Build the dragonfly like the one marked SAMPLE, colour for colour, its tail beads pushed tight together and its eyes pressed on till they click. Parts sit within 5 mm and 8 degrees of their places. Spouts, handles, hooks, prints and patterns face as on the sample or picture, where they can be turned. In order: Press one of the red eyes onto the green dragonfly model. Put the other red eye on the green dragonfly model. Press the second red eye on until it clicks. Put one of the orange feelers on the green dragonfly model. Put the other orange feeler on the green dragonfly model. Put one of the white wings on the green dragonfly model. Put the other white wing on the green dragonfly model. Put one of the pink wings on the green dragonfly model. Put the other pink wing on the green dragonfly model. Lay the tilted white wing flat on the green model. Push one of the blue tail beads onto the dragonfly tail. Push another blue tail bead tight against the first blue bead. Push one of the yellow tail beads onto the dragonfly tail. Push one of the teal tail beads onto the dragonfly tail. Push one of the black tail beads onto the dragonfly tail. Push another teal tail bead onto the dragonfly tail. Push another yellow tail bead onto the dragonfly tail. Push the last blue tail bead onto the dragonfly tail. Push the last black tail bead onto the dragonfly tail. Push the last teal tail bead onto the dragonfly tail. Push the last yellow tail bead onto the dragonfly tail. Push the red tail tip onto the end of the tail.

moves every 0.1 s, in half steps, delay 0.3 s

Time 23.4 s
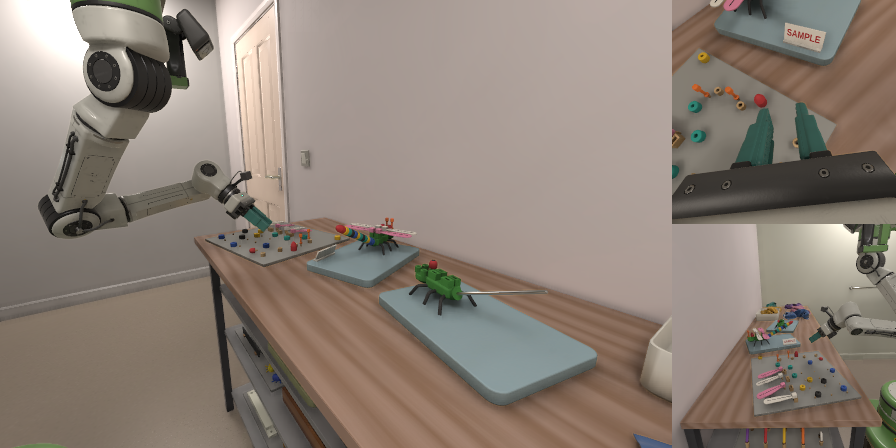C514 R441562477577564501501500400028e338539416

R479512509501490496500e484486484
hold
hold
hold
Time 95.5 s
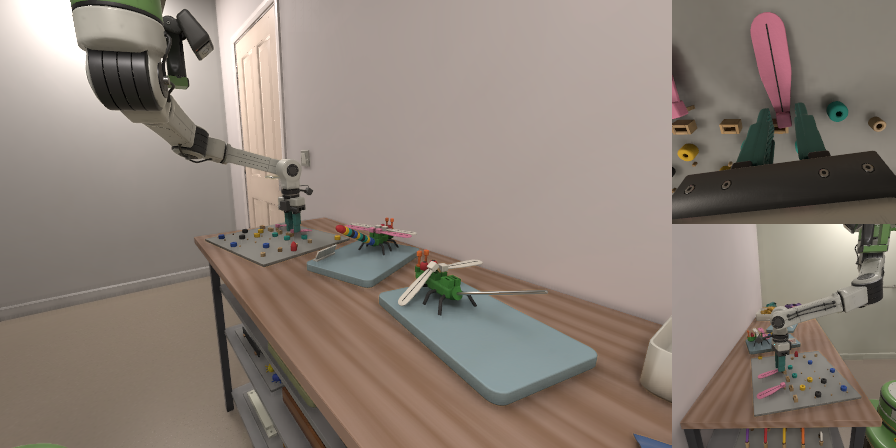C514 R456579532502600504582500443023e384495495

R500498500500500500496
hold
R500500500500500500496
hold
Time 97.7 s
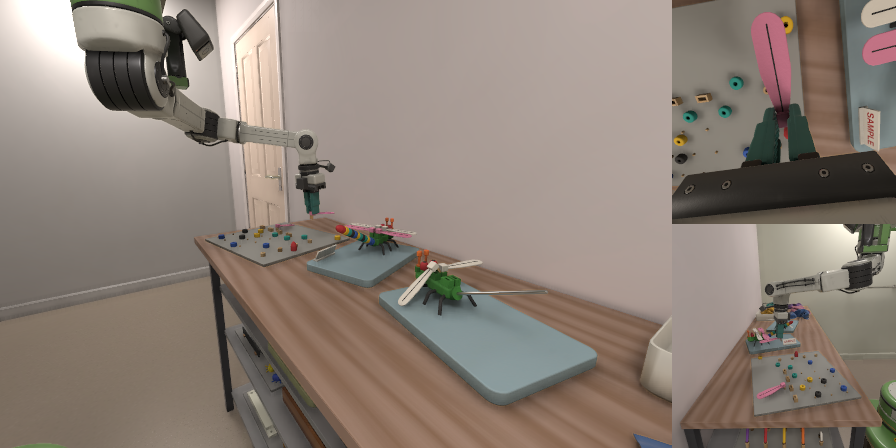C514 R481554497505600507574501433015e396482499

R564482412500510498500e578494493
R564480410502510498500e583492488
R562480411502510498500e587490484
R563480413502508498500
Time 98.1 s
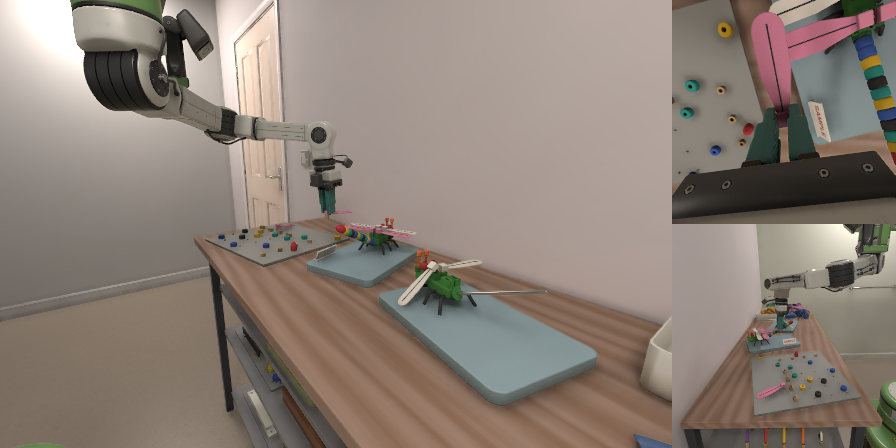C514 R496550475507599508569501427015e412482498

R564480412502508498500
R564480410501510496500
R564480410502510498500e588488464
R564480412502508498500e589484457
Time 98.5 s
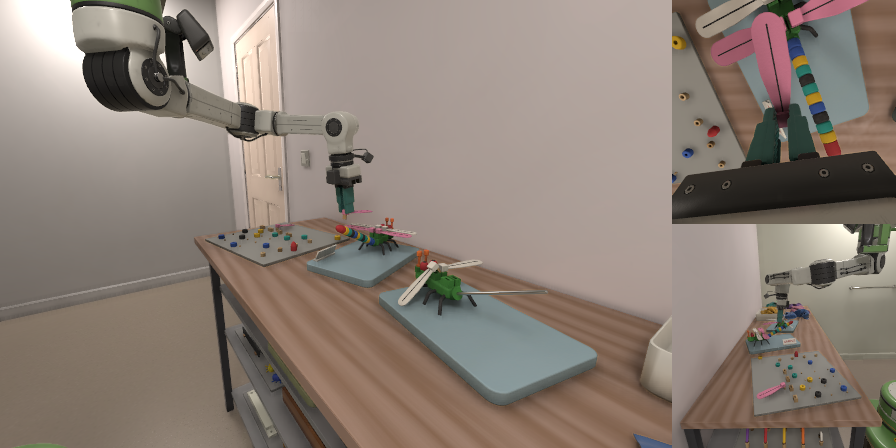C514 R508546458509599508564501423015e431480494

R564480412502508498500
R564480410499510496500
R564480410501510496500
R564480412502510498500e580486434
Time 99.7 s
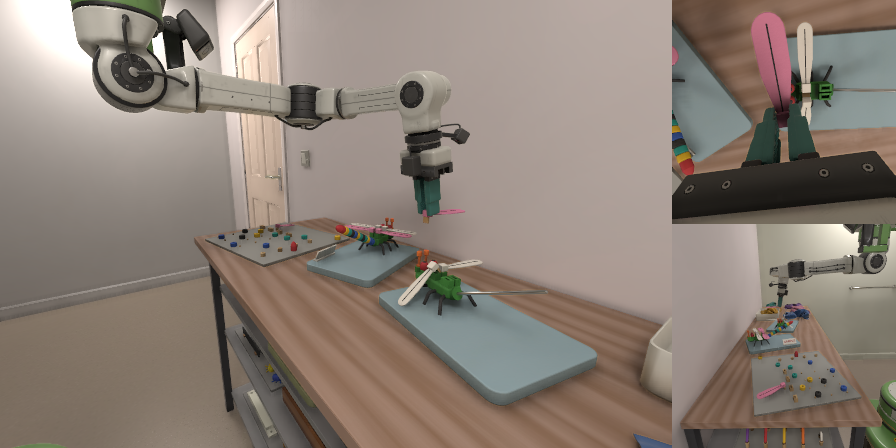C514 R551539398516598509545501411015e480476452

R519564477500508498500
R507548493500506498500
R500524500
hold
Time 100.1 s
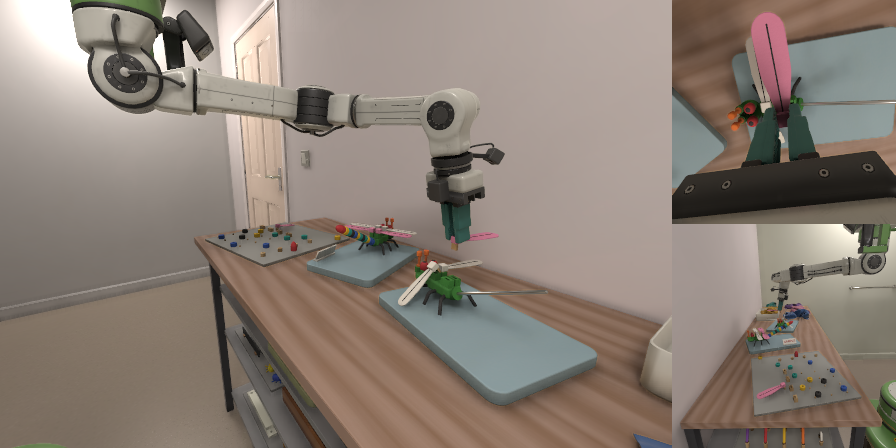C514 R558551389518598508539501408015e486482439

hold
hold
R498510502
R498522502
R498528502
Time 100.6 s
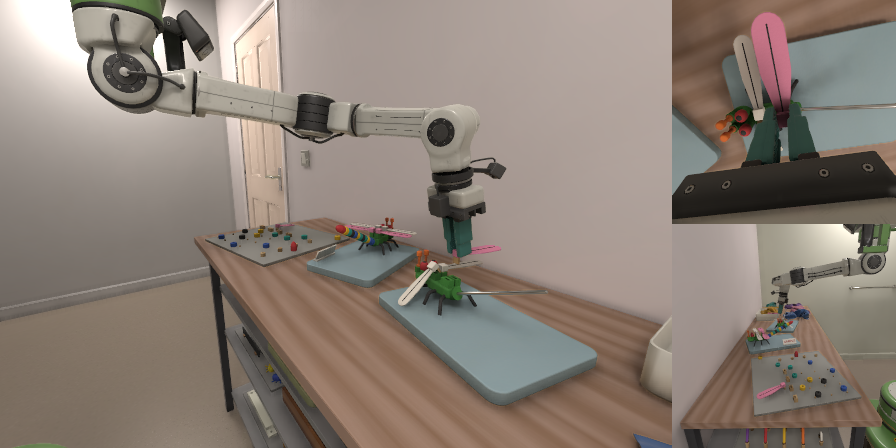C514 R557553389519598508538500407015e485484439

R498524500
R500518500
R500512500
R500510500
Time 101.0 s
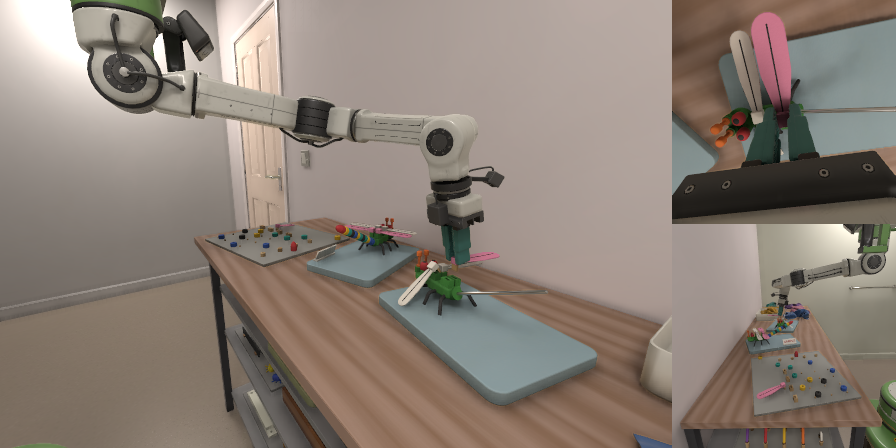C514 R557559390519598508538501407015e485487439

R498510500
R498514500
R500516500
R500518502
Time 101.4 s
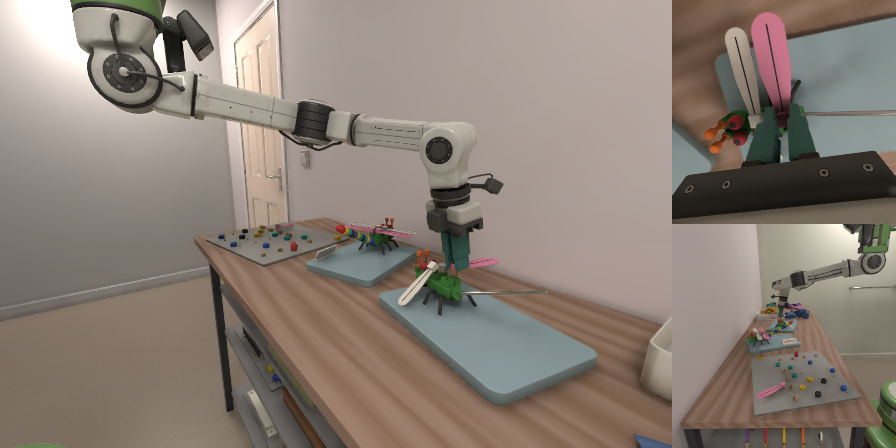C514 R557561390519598508538500407015e485488438

R500518502
R500516502
hold
hold
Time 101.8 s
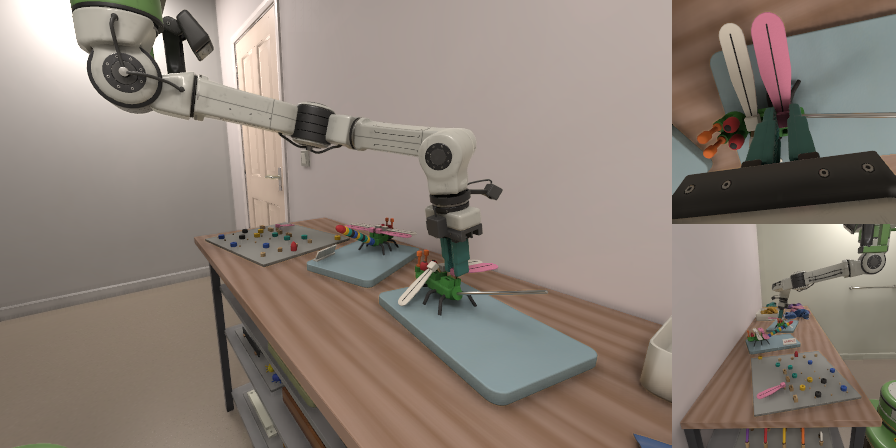C514 R557564389519598508538500407015e485490438

R500504502
R500500502502500500510
R500500502502500500505
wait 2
R500498500
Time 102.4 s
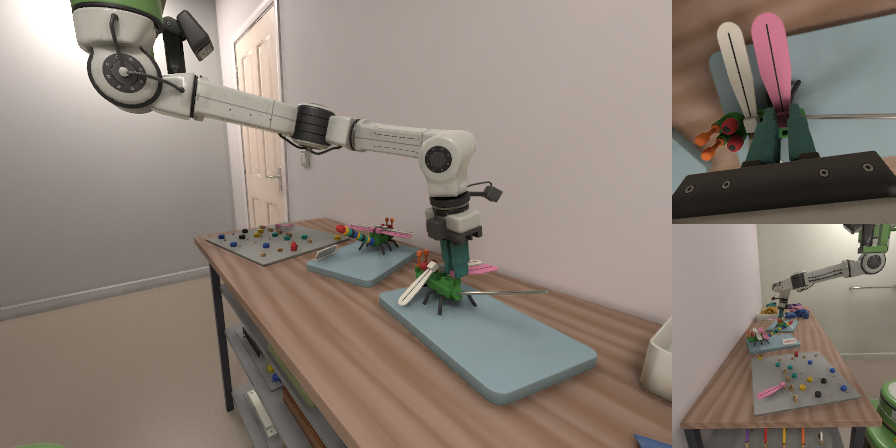C514 R557564390519598508538501407017e485490438

hold
hold
hold
hold
hold
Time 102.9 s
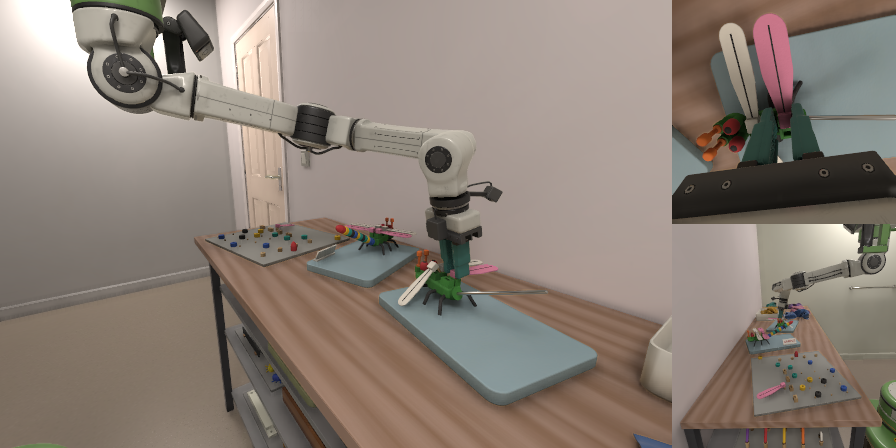C514 R557564390519598509538501407020e485490438

R500480500
R498456502500500500507e500472512
R491430509e496458527
R483416523e490452542
R468418543e477458564
R456432563500498500500e466462577
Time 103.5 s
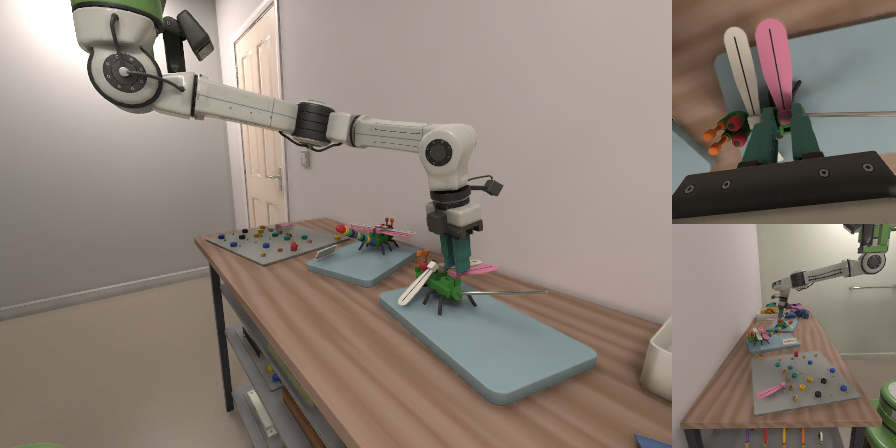C514 R557558390520598509537501407020e485485440

R451456569498492500500e460474576
R452476563498484502500
R461488550498470502500
R469496539499458504500
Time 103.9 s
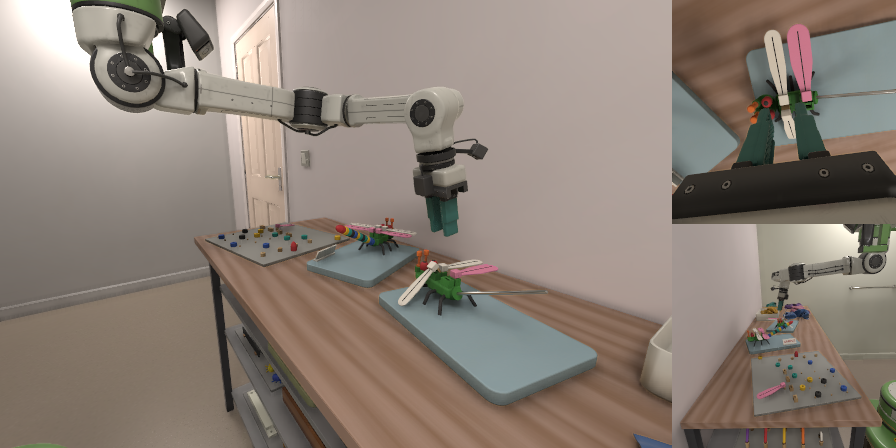C514 R550542401520598509539500408027e478477455

R474498534499452504500
R472500534499452504500
R469502539498450502500e485498520
R468502543498450502500
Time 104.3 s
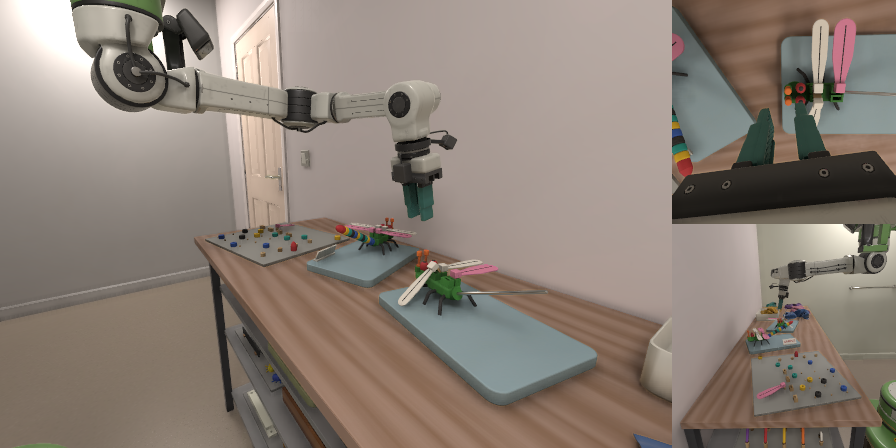C514 R542540411516598512560500420027e474477462

R462504548498452502500
R459506554496452503500
R452510561496452503500
R447512568498452502500
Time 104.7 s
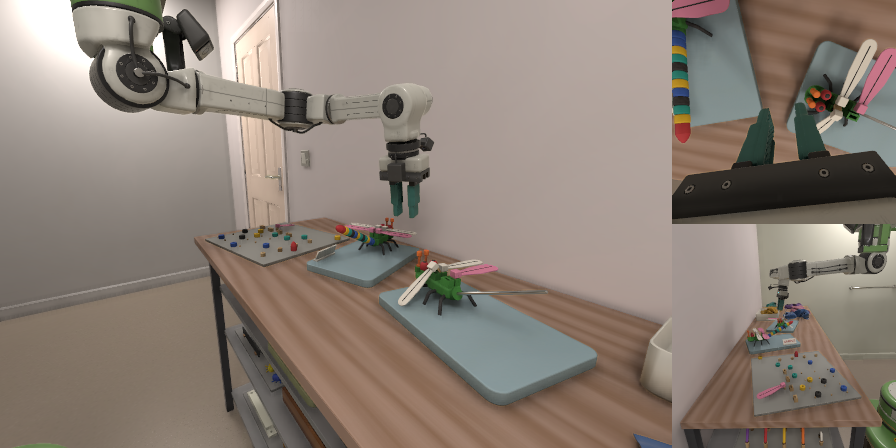C514 R534540421508599515587500451027e469477468

R445514570498452500500e442510548
R445514572496450501500e438512547
R443514573496450501500e434514546
R443514573496452501500e431516542
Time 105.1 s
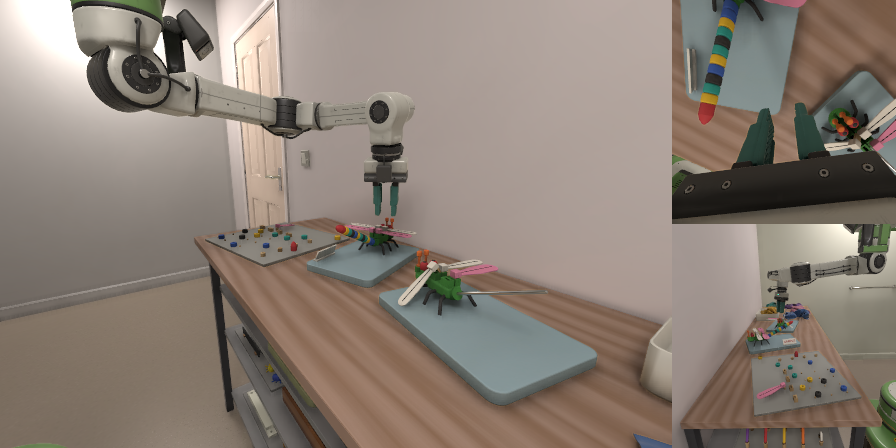C514 R525543433503599515598500481027e458481478

R443514573498452500500e431514538
R445514572498452500500e428516534
R445514572498452498500e427516530
R445514572498450498500e427516526
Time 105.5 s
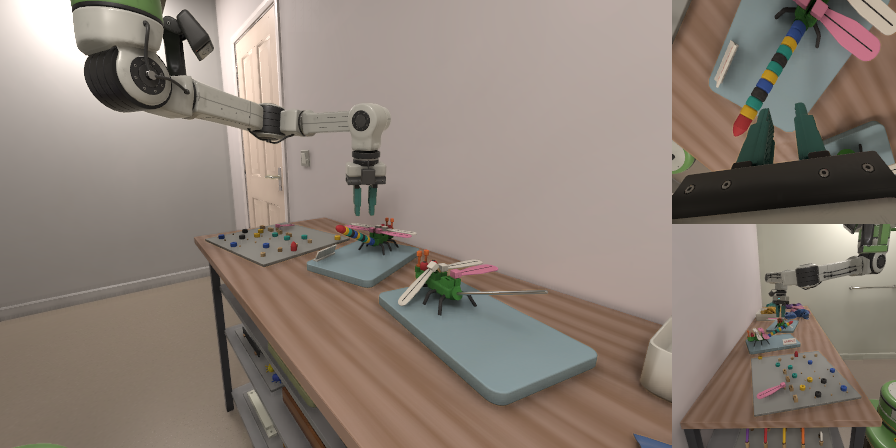C514 R511546451497599512598500522027e443484488

R445514572496450499500e424516523
R445514570496452499500
R445514572498452498500
R445514572498452498500
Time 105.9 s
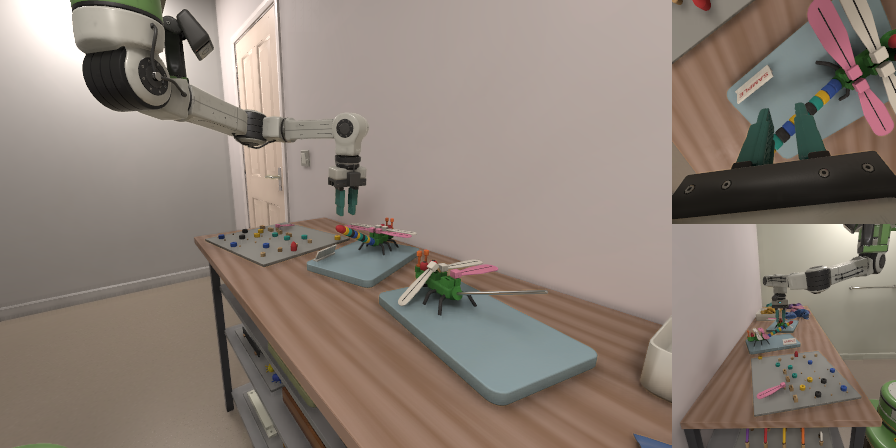C514 R501549465495600509585500552027e427488494

R445514572498452498500
R445514572500452498500e432510505
R447514572500452498500e436508503
R447514572499452496500e439508500
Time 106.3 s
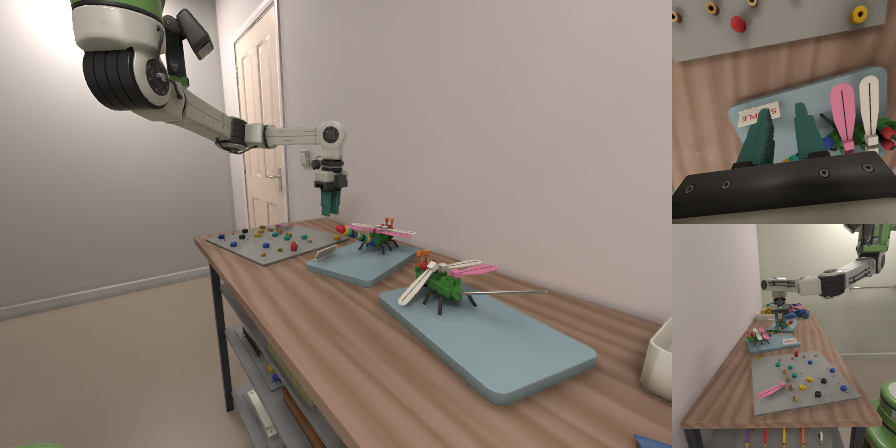C514 R490552481494600504561500579027e410492496

R447514572499450496500
R445514572500450498500
R445512572500452498500
R445514572501452496500
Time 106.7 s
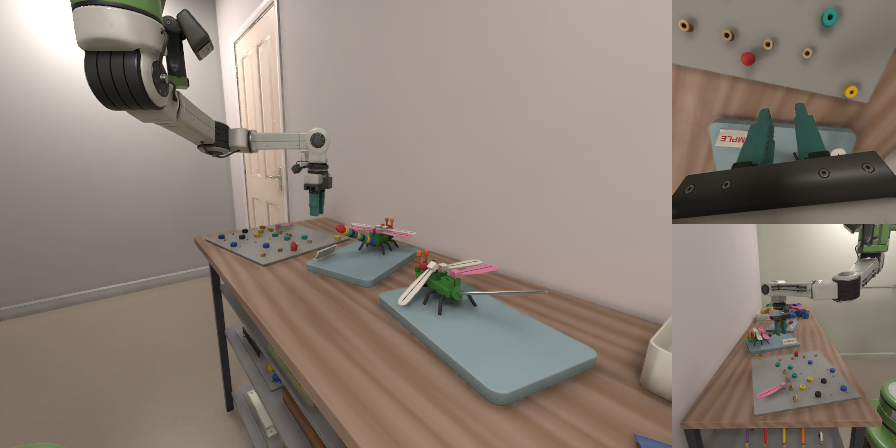C514 R478556497496600501529500596027e397494497

R448514574501452496500e456508492
R448514574502452498500e463502493
R448512574502452498500
R445514572501450496500
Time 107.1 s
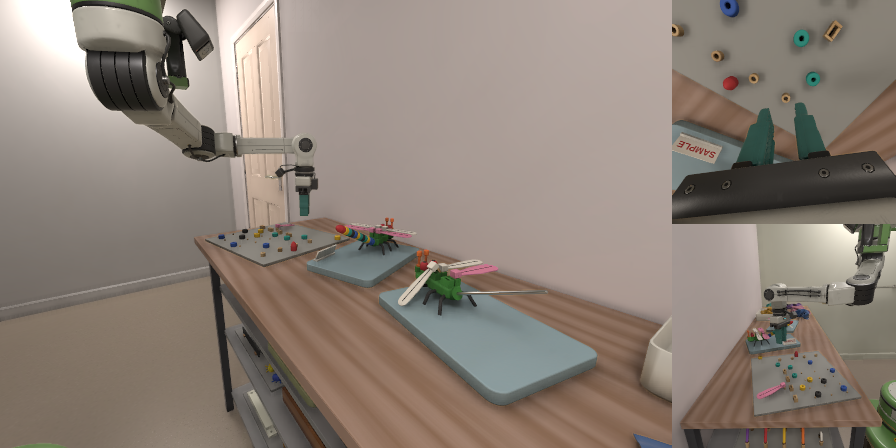C514 R467559513498600500492500600027e386497495

R446514574501450496500
R448514574502452498500
R448514574504452497500e488498498
R446514574504452497500
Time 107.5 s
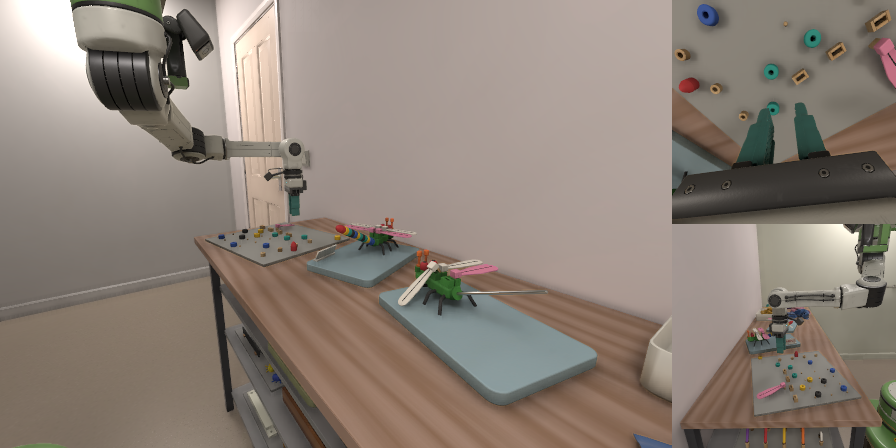C514 R455562529501600500456500590027e380499493

R445512572504452497500
R451512567504454497500
R461510554504464499500
R473508538502476500500
